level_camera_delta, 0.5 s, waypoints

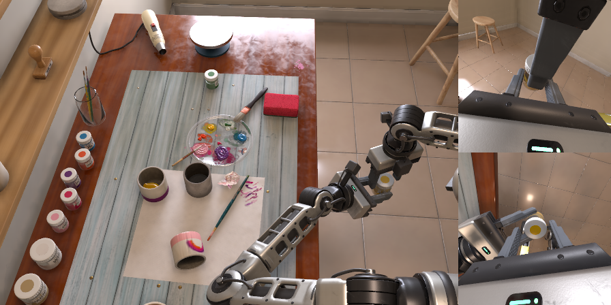R 338 980 635, 0 100 0, 94 0 34, 58. L 336 1020 634, 84 37 39, 42 0 -91, 41. Camera 1138, -3 80 59, 100 4 0

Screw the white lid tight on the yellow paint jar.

R500500500500486500460 L500500500500500500490
